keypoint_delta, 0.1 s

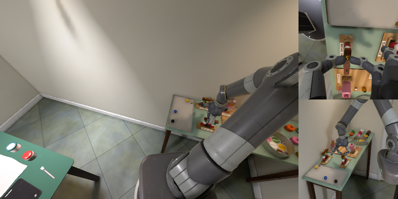R 436 772 449, 0 100 0, 30 0 96, 8, tips 0 -18 158, 30 100 173, 0 13 160, -30 106 171. Base. Camera 894, 0 78 63, 100 0 0

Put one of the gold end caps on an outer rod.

R500500500498500495501500504t500498500i500500500m500502500r500497501 B500500500
